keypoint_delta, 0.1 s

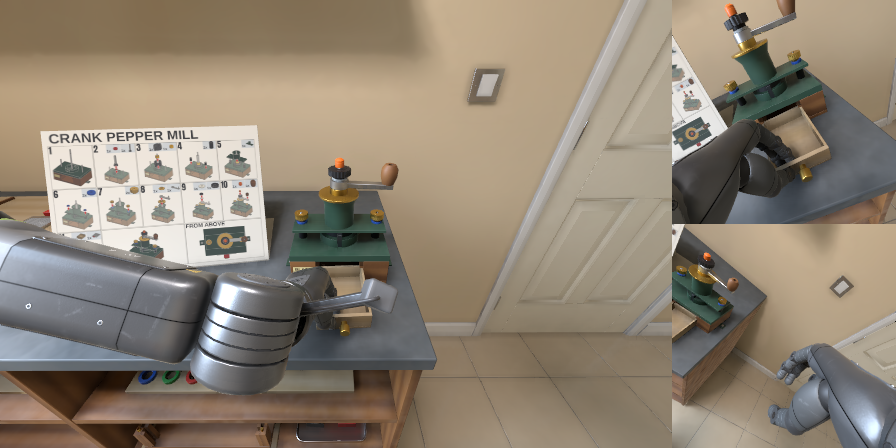R 319 60 185, 0 100 0, -1 0 100, 36, tips 15 21 124, 23 72 125, 6 72 126, -10 40 66, -21 39 60. L -9 333 257, 25 95 16, 7 15 -99, 0, tips 16 -39 124, 24 -54 126, 6 -54 125, -10 -43 55, -22 -42 51. Base. Head 0 17. Camera 363, 0 52 85, 100 0 0

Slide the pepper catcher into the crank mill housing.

R500500500500500504500500495t500500500r500500499l501500500 L495494523500500486501502486t504466482i494521490m498519489r500501500l500500500 E500501
